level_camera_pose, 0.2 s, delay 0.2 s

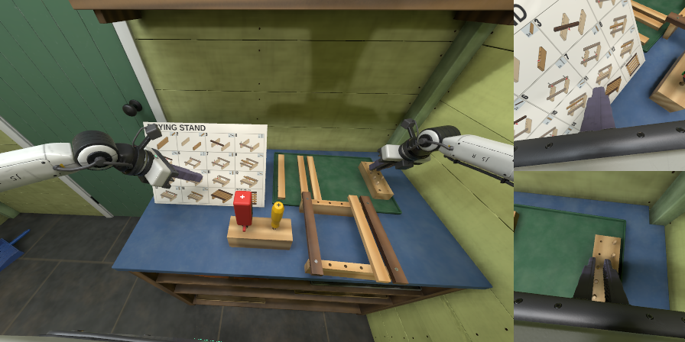R 480 478 500, 5 87 49, 99 1 -10, 16. L -193 405 377, 45 77 44, 70 0 -72, 0. Base. Head 5 45. Camera 1357, 0 71 71, 100 0 0
R620620375505587549599501490016 L452601344545577544570500428000 B500500500 E500500

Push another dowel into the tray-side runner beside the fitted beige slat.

R620623375506587550599500489016
